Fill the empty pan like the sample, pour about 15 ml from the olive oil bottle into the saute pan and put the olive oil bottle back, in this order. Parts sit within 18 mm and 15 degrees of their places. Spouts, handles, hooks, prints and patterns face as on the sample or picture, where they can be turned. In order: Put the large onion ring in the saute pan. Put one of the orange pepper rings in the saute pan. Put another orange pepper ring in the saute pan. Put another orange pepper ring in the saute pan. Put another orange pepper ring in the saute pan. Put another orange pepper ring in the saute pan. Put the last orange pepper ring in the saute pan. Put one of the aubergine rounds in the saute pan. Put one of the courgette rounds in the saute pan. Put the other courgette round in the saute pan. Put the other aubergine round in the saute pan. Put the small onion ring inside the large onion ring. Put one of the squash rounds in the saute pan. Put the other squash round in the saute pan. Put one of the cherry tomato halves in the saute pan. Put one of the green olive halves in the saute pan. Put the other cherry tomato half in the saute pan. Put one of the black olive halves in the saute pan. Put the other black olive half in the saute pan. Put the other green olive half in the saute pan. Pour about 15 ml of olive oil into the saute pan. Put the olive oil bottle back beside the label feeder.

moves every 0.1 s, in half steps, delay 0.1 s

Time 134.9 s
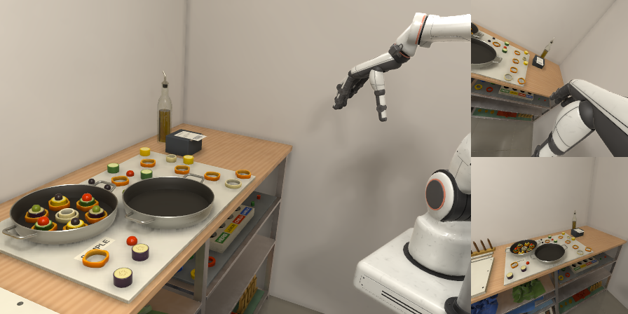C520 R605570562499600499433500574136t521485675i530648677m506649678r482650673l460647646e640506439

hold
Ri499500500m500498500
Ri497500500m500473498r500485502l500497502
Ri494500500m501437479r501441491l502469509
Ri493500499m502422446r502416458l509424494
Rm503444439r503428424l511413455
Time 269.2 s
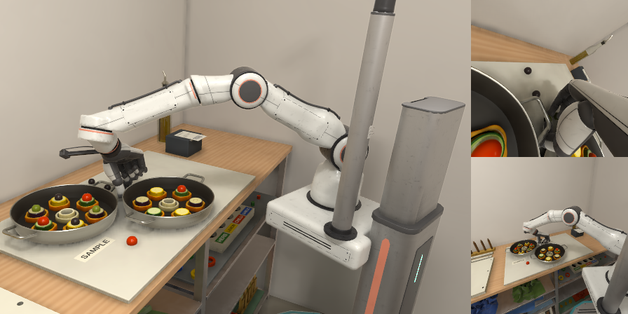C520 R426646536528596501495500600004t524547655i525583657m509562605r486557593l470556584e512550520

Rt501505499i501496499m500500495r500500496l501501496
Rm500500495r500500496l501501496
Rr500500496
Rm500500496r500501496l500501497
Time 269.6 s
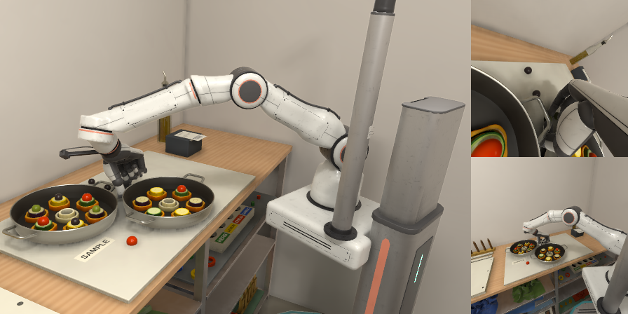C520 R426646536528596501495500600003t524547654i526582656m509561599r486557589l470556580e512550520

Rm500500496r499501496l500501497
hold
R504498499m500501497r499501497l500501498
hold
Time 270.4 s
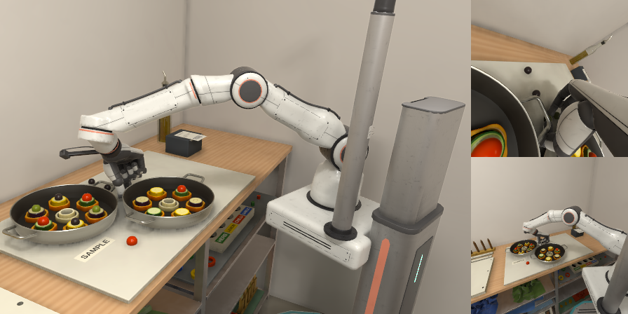C520 R426646536528596501495500600003t525548655i526582657m509562592r486559582l469558574e512550520

R507444496500498500500
R514422489500490500500
R531426469500482500500t499503498i500497498
R551448443500476500500t500503498m500500501
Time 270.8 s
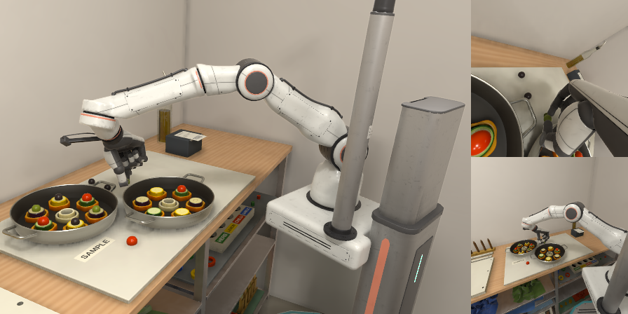C520 R428633534527596503490500600003t525548655i526582657m509563591r486560581l469558574e516544520

R563480428500474500500t500504498i500496498
R565498426501474499500
R556510438501476499500
R535518462500484500500
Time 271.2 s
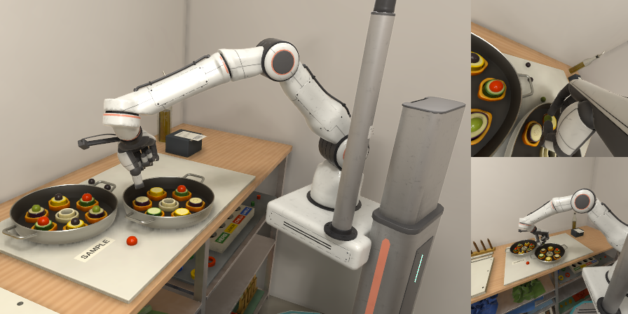C520 R441630519526596508471500596004t524547654i526582657m509563592r486560581l469558574e529529515

R517518483499492499500
R507510496499496499500
hold
hold
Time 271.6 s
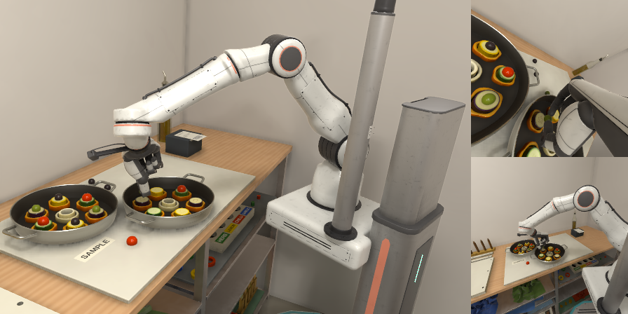C520 R444633516526596510465500594004t524547654i526582657m509563592r486560581l469558574e533527513

hold
R501510501
R499522501
R500526503
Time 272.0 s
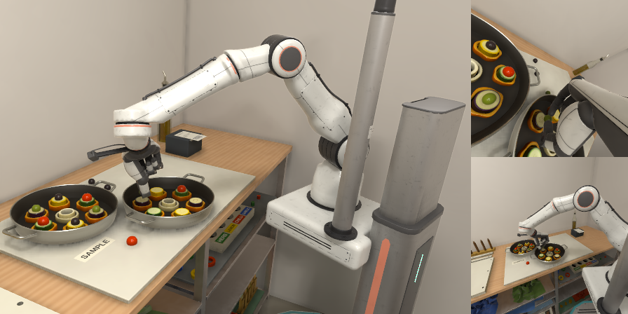C520 R444634516526596510465500594004t524547654i526582657m509563592r486560581l469558574e532527513

R501518501t501503499i501497499
R501510501t500501500i500499500
R501504501t500499500i500501500
Rt500498500i500502500
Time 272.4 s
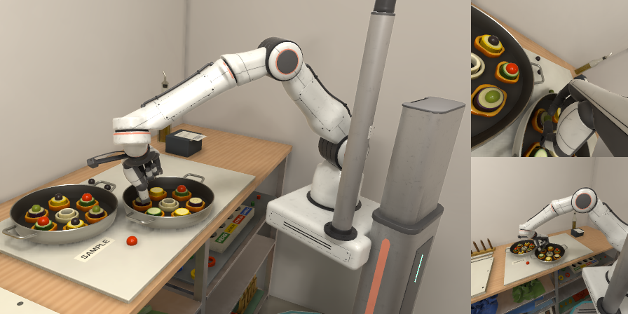C520 R444638516526596510465500594004t525547655i526582657m509563592r486560581l469558574e531529513

R503498500t500498500i500503500
Rt500497500
Rt500496500i499506500m500499506r500498505l501498503
Rt500498500m500500508r500498506l501497505
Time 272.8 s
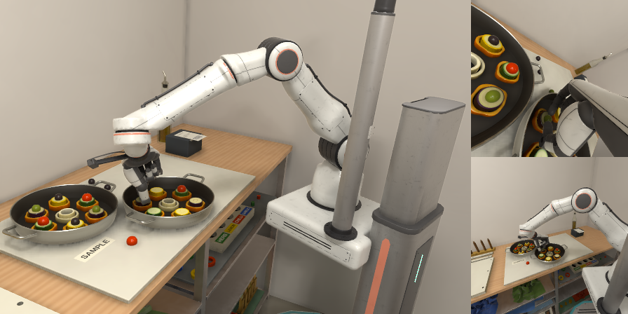C520 R444638516526596510465500594008t524545655i526585657m509563592r486560581l469558574e531529513

Rm499499510r500499504l501498508
R501496501m499500507r500500503l500499506
R503484497500496500500t499496500i499505499m500499505r500500503l500501504
R501468490501490499500t500496500m500500503l500500503
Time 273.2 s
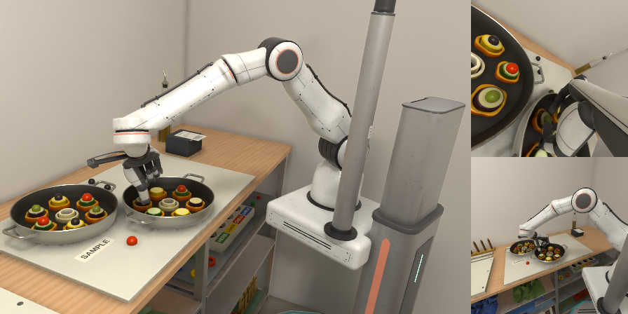C520 R444638516526596510465500594012t524543655i525590657m509562603r486558588l470556582e531529513

R503464469503478494500r500500503
R504468445504468493500i500501500r500500503
R505478429504464493500r500500503
R505484426506462491500r500499502
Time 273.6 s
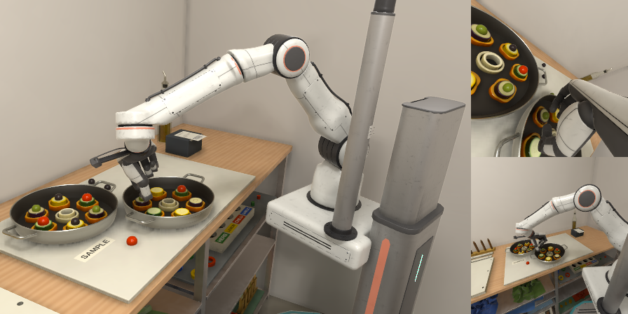C520 R444631508527595517448500585018t524539655i524595656m509562605r486558592l469556585e534526511

R507490428506462491500r500499502
R505494429506464494500
R507496428506464494500
R508500426506464494500
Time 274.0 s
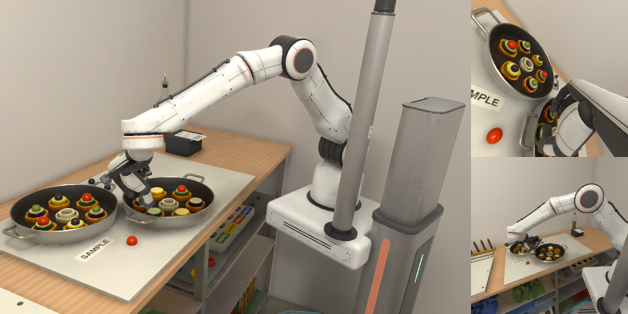C520 R445629492526592530426500567018t524539655i524595656m509562605r486557594l469556585e537526504

R507502428507464496500
R505508429507464496500
R505522438507464496500
R507534448506466497500
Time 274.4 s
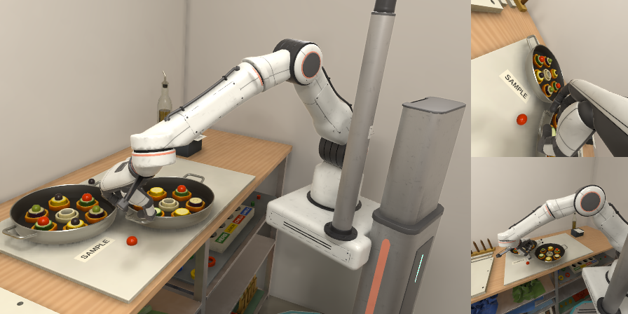C520 R446630479521589541412500547018t524539655i524595656m509562605r486557594l469556585e540528498

R507536467504474499500
R504530487501482499500
hold
R501502504
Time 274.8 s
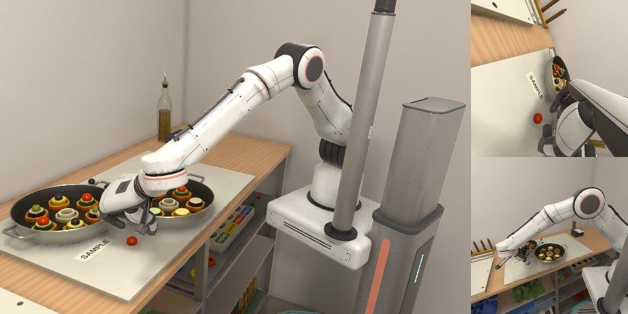C520 R446638471514586549404500527018t524539655i524595656m509562605r486557594l469556585e541529494

R501498504499500501500
hold
R501502501
R501518501
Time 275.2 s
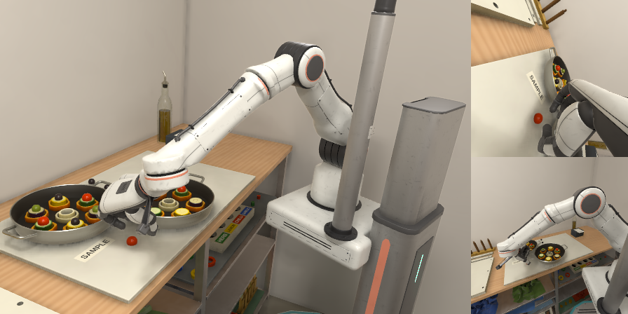C520 R446638471513587548404500527018t524539655i524595656m509562605r486557594l469556585e541529494

R503534500
R501534501
R501522501t500503500i500498500
R501512501t500505500i500495500
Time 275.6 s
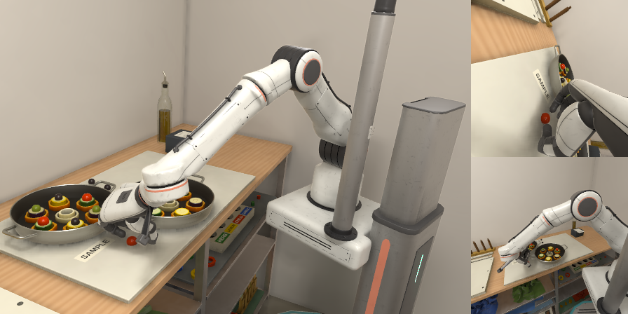C520 R447644471513587548404500527018t524539655i524595656m509562605r486557594l469556585e539531493

R501506501
Ri501495500
Ri501495500
Rt500501500i501495500
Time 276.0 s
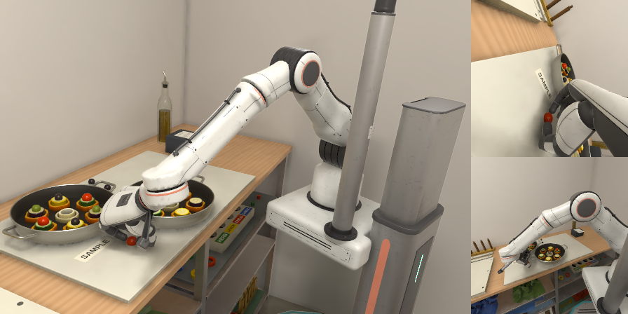C520 R447646471513587548404500527010t524544655i525590657m509562605r486557594l469556585e539532492

Rt500502500i500495500
Rt500503500i500495500
Rt500499500i500499500
Rt500501499i500498499m500500499r500500498l501500499
Rt500503498i500497498m500500495r500500496l501501496
Rr500500496
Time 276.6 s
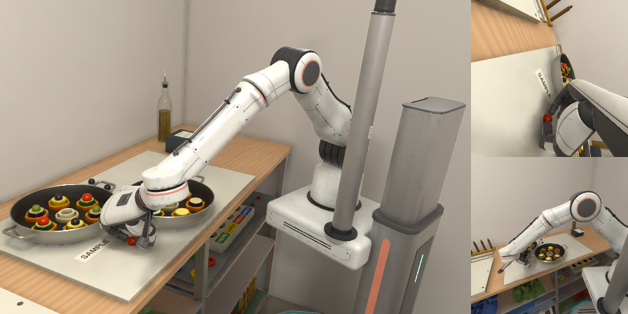C520 R447645471513587548404500527008t524544655i525586657m509562605r486557594l469556585e539532492

Rt501505498i501496498m500500495r500500496l501501496
Rm500500496r500500496l500501497
Rm500500496r500500496l500501497
Rt500504499m500500496r500501496l500501497
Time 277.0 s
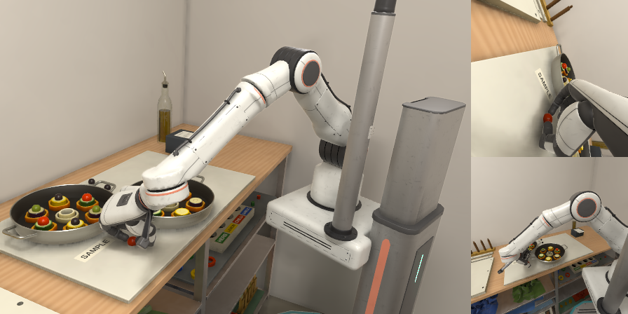C520 R447645471513587548404500527007t525545654i525585656m509562599r486557588l470557579e539532492

R500500503m500500496r500501496l500501497
hold
Rm500501497r499501497l500501497
R501498501
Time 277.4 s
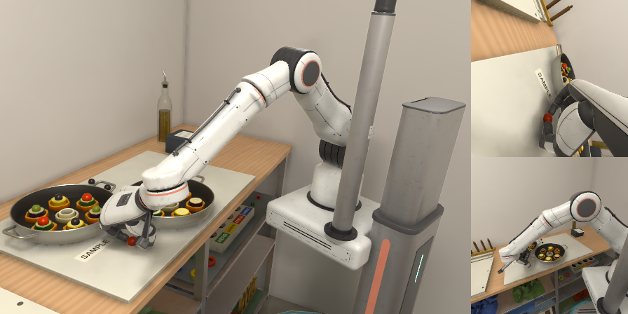C520 R446646471513587548404500527007t524545655i526585656m509562594r486558584l469558576e539532492

Rm500501498r499502499
R501488501
R501470501
R501444504500502500500
R504418510500504500500
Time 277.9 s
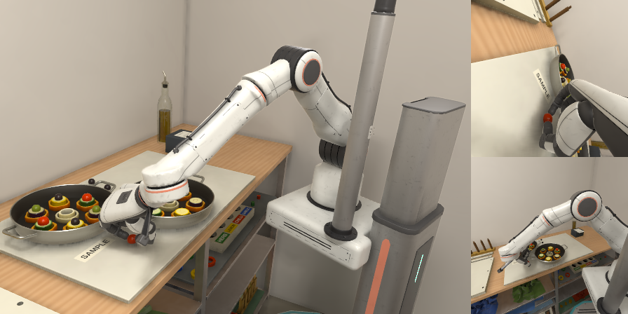C520 R446643471513587548404500527007t524545655i526585656m509563591r486560582l469559574e540531493

R507412527500506500500
R514428551500506500500
R520456576501508499500
R526484590501508499500
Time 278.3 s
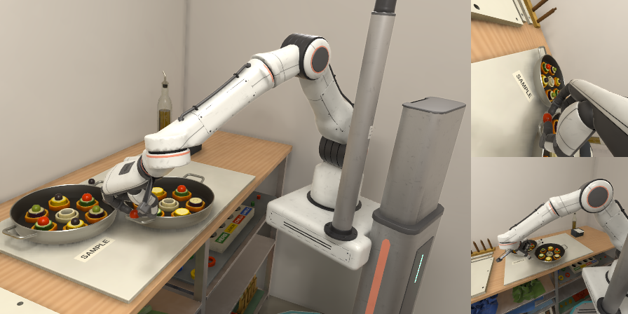C520 R448626477514587547405499530007t524545655i526585656m509563591r486560582l469559574e545523500

R526510593501506499500
R526526593500506500500
R520532571500506500500
R513534541
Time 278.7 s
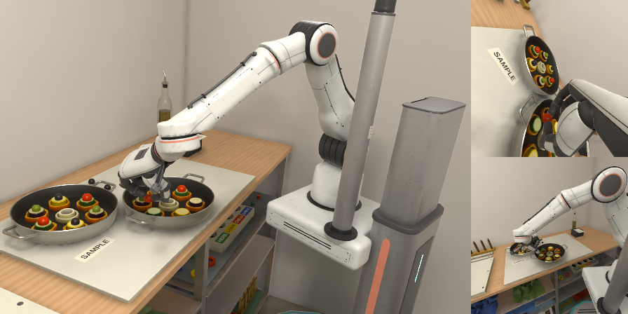C520 R453627497517587546406500535007t524545655i526585656m509563591r486560582l469559574e550516509

R504526516
hold
R501500501
hold
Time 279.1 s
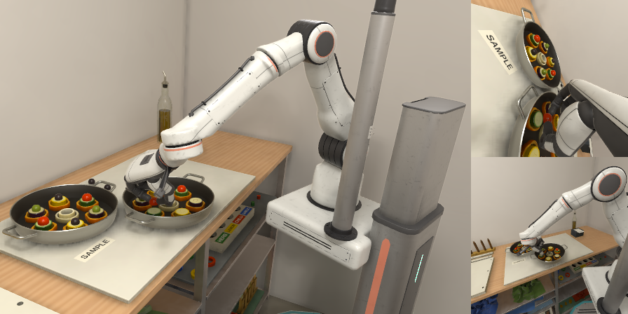C520 R455632502518587546407500536007t524545655i526585656m509563591r486560582l469559574e549516510

hold
R501512499
R501524499500502500500
R503526500
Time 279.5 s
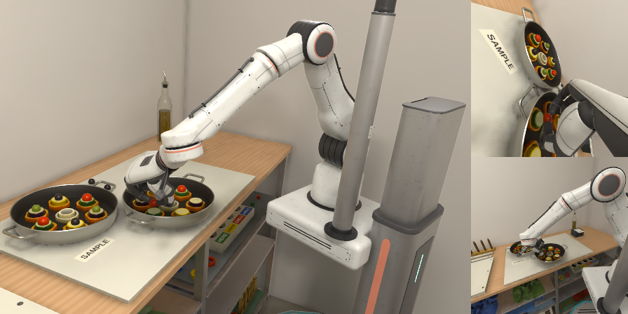C520 R455634502518587546407500536007t524545655i526585656m509563591r486560582l469559574e549517510

R503518500500500500500t500503499i500497500r500501499
R503510500t500501500i500499500r500500499
R501504501t500499500i500501500r500499500
R501502501t500498500r500500501
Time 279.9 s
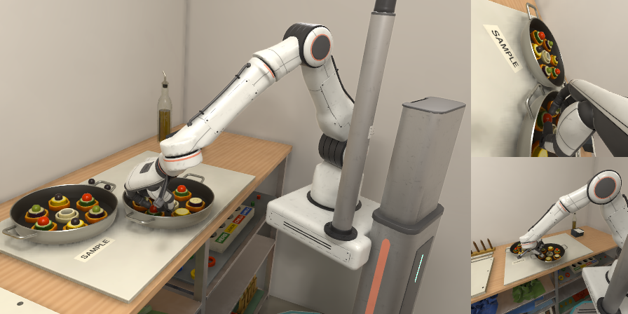C520 R455638502518587546407500537007t524545655i525585657m509563591r486560581l469559574e547518508

Rt500498500i500503500
Rt500497500i500503500
Rt500495500i499506500m500500502r500499502l500499502
Rt500496500i499507500m500499508r500497504l501497504
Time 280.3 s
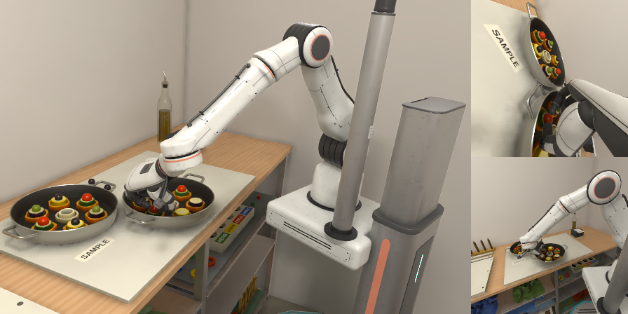C520 R455638502518587546407500537012t524542655i525588656m509563591r486560582l469559574e547518508

Rt500498500i499504500m500499510r500496505l500499503
R500494503t501502500i499500500m500500509r500497505l501497505
R496480507499496501500t500503500i500498500m500500506r500500503l501497504
R487464516494492503500t500502500r500500503l501498504
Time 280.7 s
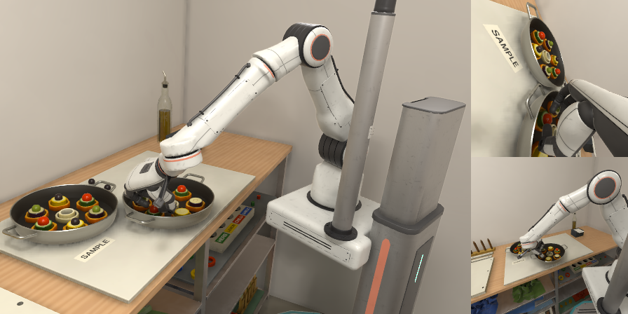C520 R454638502518587546407500536015t524540655i524592656m509562602r486555588l469556579e547518508

R463460540486486506500m500500503r500500503
R439464567479480507500r500500503l501500502
R425476581475476506500l501500502
R423484581475476506500r500501502
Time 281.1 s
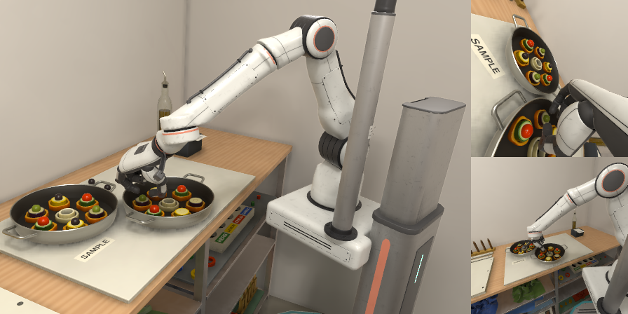C520 R444630511510592538403500525013t524542655i524592656m509562605r486556592l470554582e551514516

R418490582475476506500l500501502
R423494581475476506500
R434498570480480506500r500501501
R448498555483484506500
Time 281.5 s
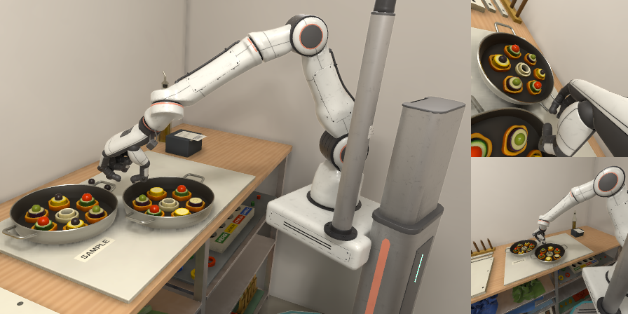C520 R427630527504598522400502507013t524542655i524592656m509562605r486557593l470555585e548513527

R458500545484486504500
R458504545487488504500
R459512544487488501500
R461518543487488501500
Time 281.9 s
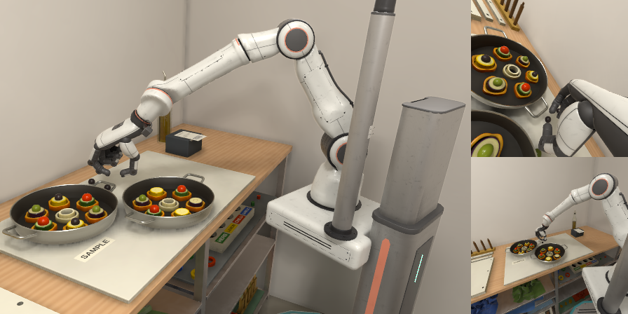C520 R416631536501599512400501497014t524542655i524592656m509562605r486557594l470555585e542517534

R461520543486488503500
R469524534487488501500
R482530521487490501500
R492524509492494503500
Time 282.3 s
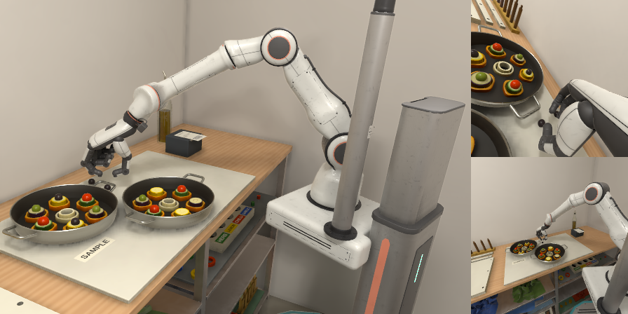C520 R409636543501600503401501487014t524542655i524592656m509562605r486557594l470555585e533523540

R499512504
hold
R504498499500500500500
hold
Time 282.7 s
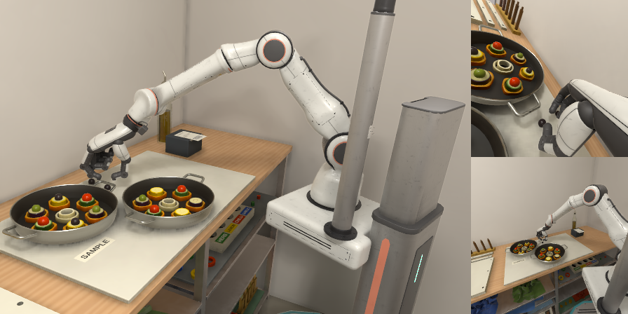C520 R408639544500600500401500486014t524542655i524592656m509562605r486557594l470555585e531525542

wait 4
R504498499
hold
hold
R504518501
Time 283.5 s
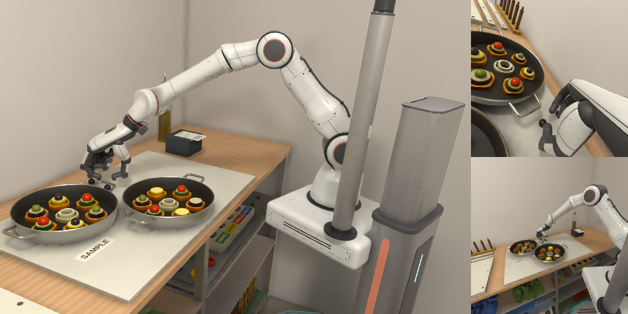C520 R408639543500600500401500486013t524542655i524592656m509562605r486557594l470555585e531525542

R506536500
R504536499
R503520500t500503500i500497500
R503510500t500505500i500495500
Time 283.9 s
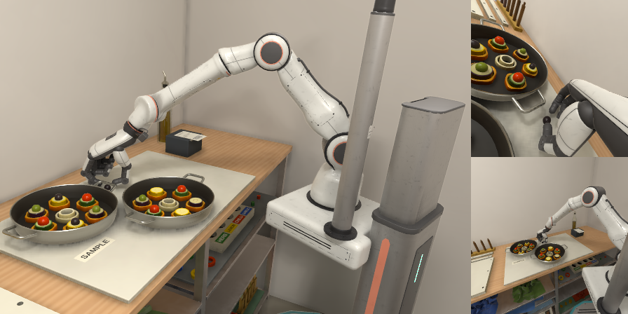C520 R408645543500600500401500485013t524542655i524592656m509562605r486557594l470555585e529527542

R503506500
Rt500503500i501495500
Rt500502500i501495500
Rt500502500i501495500
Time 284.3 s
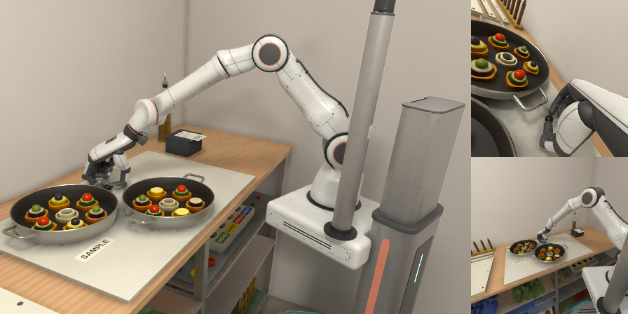C520 R408647543500600500401500486007t524546655i525587657m509562605r486557594l470555585e528528542

Rt500503500i500495500
Rt500499499i500499499
Rt500502498i500497498m500500497r500500497l500501498
Rm500499495r500500496l501500496
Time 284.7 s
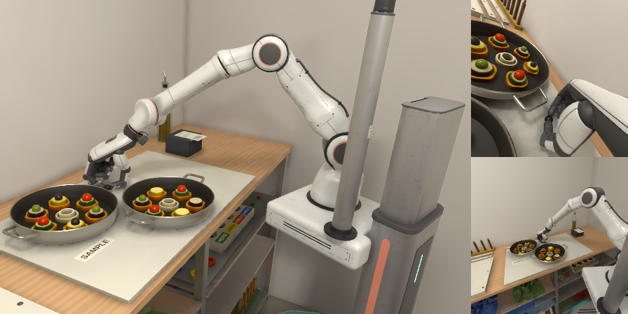C520 R408646543500600500401500486004t524547655i525583657m509562605r486557594l470555585e528528542

Rt501504499i501496499r500500496l501501496
Rm500500495r500500496l501501496
Rm500500495r500500496l501501496
R503494500t500504498i500496498r500500496l500501497
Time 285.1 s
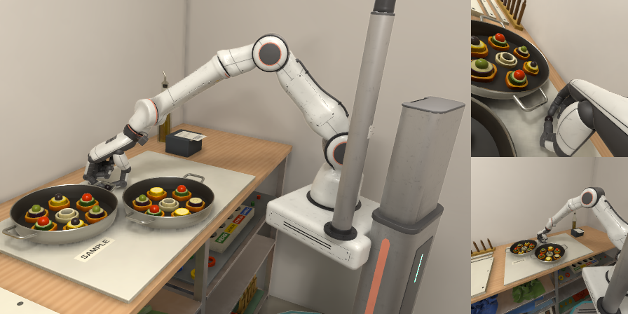C520 R408646543500600500401500486003t524547655i526583657m509561600r486557589l470556580e528528542

R503476500m500500496r500501496l500501497
R507456499500498500500
R523434489500492500500m500501497r499501497l500501497
R541426476500486500500
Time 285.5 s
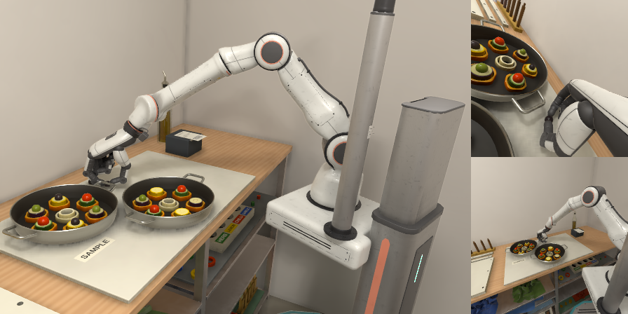C520 R408642543500600500401500485003t524547654i525582657m509561595r486558584l470558576e530526542

R562438460500482500500m500501498r499502498
R580464450500480497500
R589484445500480497500
R589492442499480499500
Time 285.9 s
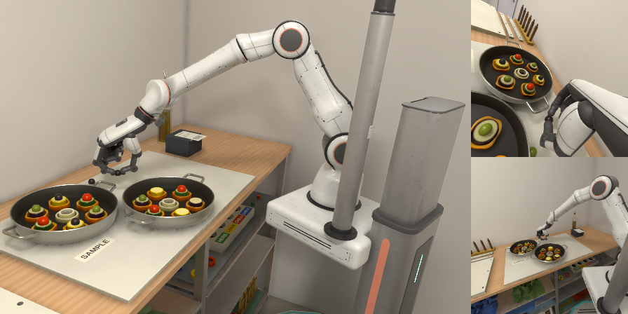C520 R421630535499600501404499473004t524547654i525582657m509563592r486559582l469558574e543516540

R592498442497480497500
R592500442499480496500
R592502442500480497500
R592502442499480499500
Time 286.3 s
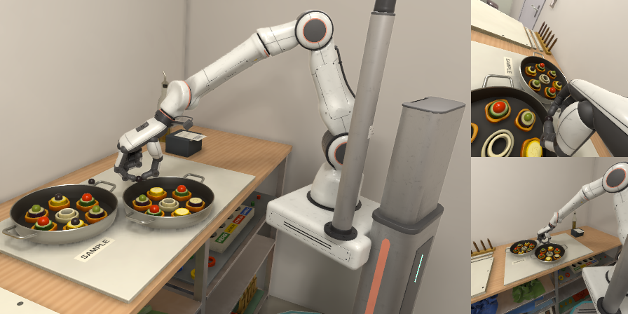C520 R439629523499600500409499459004t524547654i525582657m509563592r486560582l469558574e556509536

R590502443497482497500
R590504443499482496500
R590508443499480496500
R585514449497482497500
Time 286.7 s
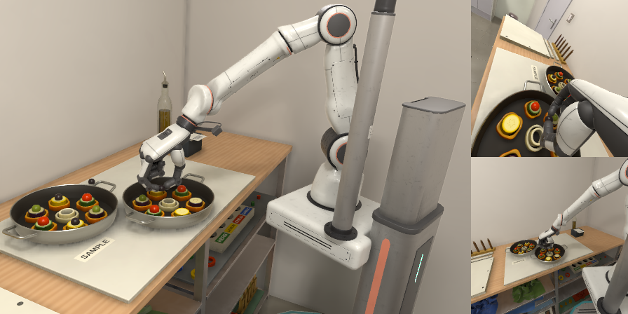C520 R459629511499600501415499447004t524547654i525582657m509563592r486560582l469558574e569505534

R563518462499486499500
R541518476500490497500
R520512489499494496500
hold
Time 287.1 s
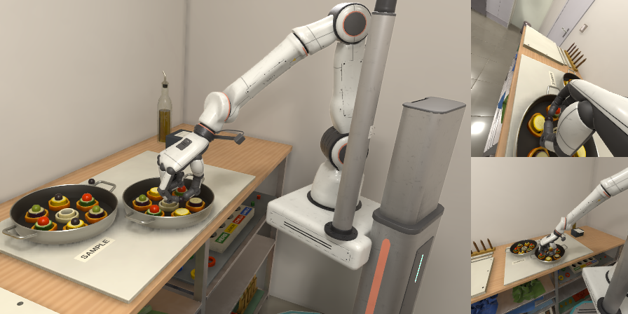C520 R472632503499600501421500439004t524547654i525582657m509563592r486560582l469558574e577504533

hold
hold
R501500501
R501502501
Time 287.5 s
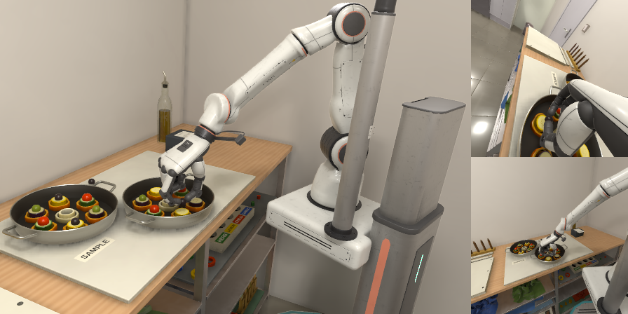C520 R473633502500600500422500438004t524547654i525582657m509563592r486560582l469558574e576504533

R501514501
R501524501
R501526499
R501518499t501503499i501497498
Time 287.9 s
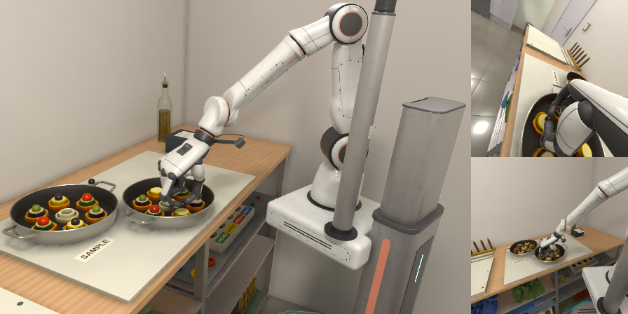C520 R473636502500600500422500438004t524547654i525582657m509563592r486560582l469558574e574504533

R501510501t500501500i500499500
R501504501t500499500i500501500
Rt500498500i500502500
Rt500497500i500503500
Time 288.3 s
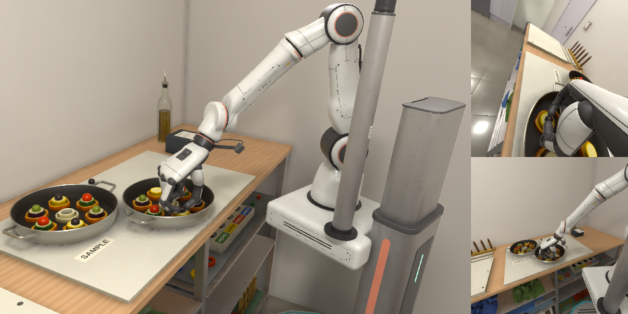C520 R473639502500600500422500438004t524547655i525583657m509563592r486560582l469558574e571505533

Rt500497500
Rt500496500i499506500m500499504r500499503l500499502
Rt500498500m500499508l501497504
Rm500500509r501496505l501496505
